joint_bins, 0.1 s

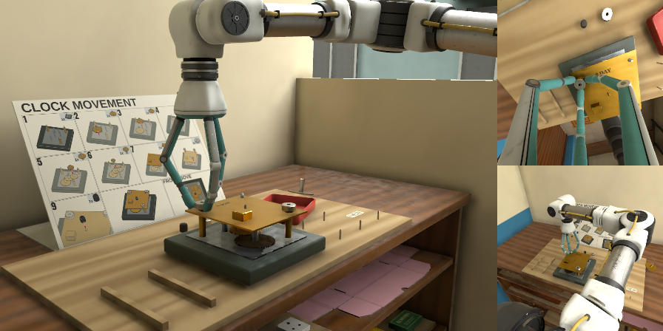R joints 108 15 -96 95 100 -86 -140, 600 56 104, 0 0 -100, -78 -63 0, 23, tips 0 -18 199, 16 9 200, -15 10 199. Torso joints 256. Base. Camera 31 577 320, 65 -73 -20, -75 -67 0

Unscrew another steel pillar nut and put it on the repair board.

129 128 127 128 129 129 160 40 128 128 128 128 128 128 127 128 128 128 128 128 128
